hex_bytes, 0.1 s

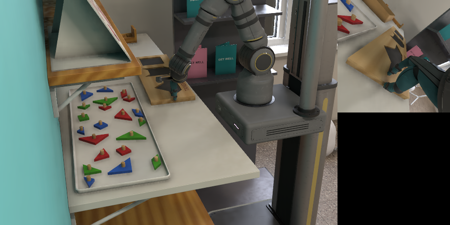R 3 711 1595, -1 99 11, -5 -11 99, 27, tips 14 18 104, 21 48 107, 7 68 106. Base. Camera 736, -1 44 90, 100 3 0

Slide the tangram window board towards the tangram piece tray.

7CD7137E1800800800D7C800800800800800800800800800800800800
